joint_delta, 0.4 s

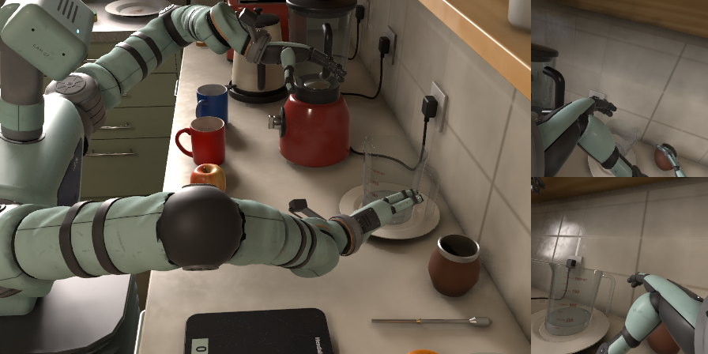R joints 120 51 -124 99 -21 -42 -158, 656 -28 94, 37 72 -59, 85 0 53, 81, tips 13 -31 89, 18 110 90, 4 110 91. L joints 103 76 -56 122 81 -79 158, 559 111 287, 47 -73 -50, -84 -54 0, 81, tips 12 19 99, 18 -97 99, 3 -97 101. Torso joints 179. Camera 398 -844 684, 6 85 -52, 100 -7 0

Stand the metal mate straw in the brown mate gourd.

R518533479479299603492500t500499499i500499501 L500500500500500500500499t500500500i500500500m500500500
